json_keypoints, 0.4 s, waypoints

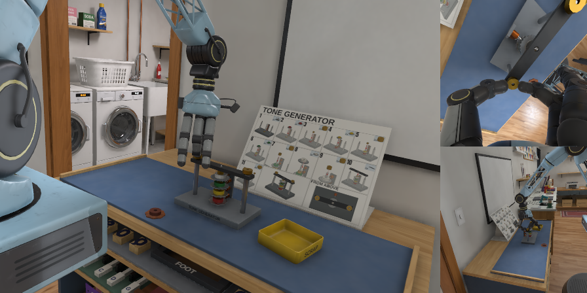R 623 48 149, -11 -7 -99, -87 -48 13, 17, tips 0 -22 159, 30 95 176, 0 18 161, -30 95 176. Camera -99 -438 411, 84 48 -26, 52 -85 9
{"arm": {"points": [636.0, 55.9, 268.2, 638.9, 56.9, 146.8, 606.8, 39.2, 151.5], "thumb": [0.0, -22.1, 158.9], "index": [30.3, 95.2, 175.6], "middle": [0.0, 18.1, 161.5], "ring": [-30.3, 94.9, 176.4]}}

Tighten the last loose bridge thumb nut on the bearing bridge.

{"arm": {"points": [635.8, 56.0, 268.4, 640.0, 57.8, 146.8, 605.6, 38.0, 151.9], "thumb": [0.0, -23.8, 159.2], "index": [30.3, 94.8, 175.8], "middle": [0.0, 19.9, 161.6], "ring": [-30.3, 94.8, 176.5]}}
